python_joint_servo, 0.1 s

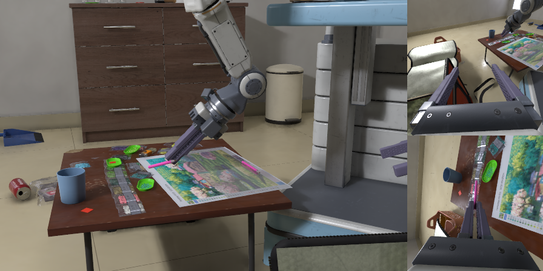R joints 23 84 130 25 -74 -89, 548 -411 106, 36 -61 -71, -63 41 -66, 6. L joints 23 85 122 99 73 -27, 582 62 182, 37 -87 -33, -92 -39 1, 80. Torso joints 423. Camera 1340 160 411, -82 -51 -25, -52 85 -1
right.servo_j([0.409, 1.472, 2.263, 0.445, -1.297, -1.562])
right.gripper.move(0.006)
left.servo_j([0.395, 1.475, 2.135, 1.731, 1.271, -0.477])
left.gripper.move(0.080)
torso.move(0.423)

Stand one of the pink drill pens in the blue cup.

right.servo_j([0.573, 1.424, 2.259, 0.267, -1.289, -1.448])
